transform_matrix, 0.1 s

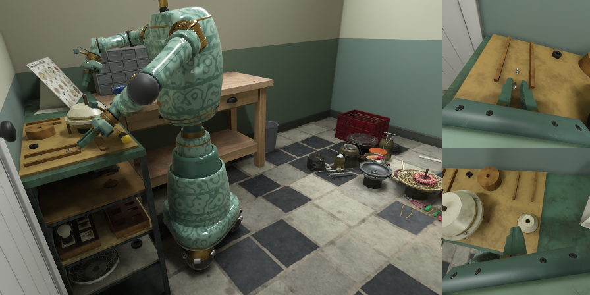R 431 -302 988, 52 24 -82, 42 -91 0, 0. L 508 153 853, 85 5 -53, 5 -100 0, 18. Base. Camera 487 1223 1237, -42 -80 -42, -87 49 -5
right matrix: 0.742 0.421 0.521 0.431 0.348 -0.907 0.238 -0.302 0.573 0.005 -0.820 0.988; gripper: 0.000
left matrix: 0.532 0.054 0.845 0.508 0.025 -0.999 0.048 0.153 0.846 -0.004 -0.533 0.853; gripper: 0.018
base: 0.000 0.000 0.000

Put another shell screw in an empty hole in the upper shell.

right matrix: 0.742 0.421 0.521 0.431 0.348 -0.907 0.238 -0.301 0.573 0.005 -0.820 0.988
left matrix: 0.532 0.056 0.845 0.508 0.027 -0.998 0.049 0.153 0.846 -0.004 -0.533 0.848
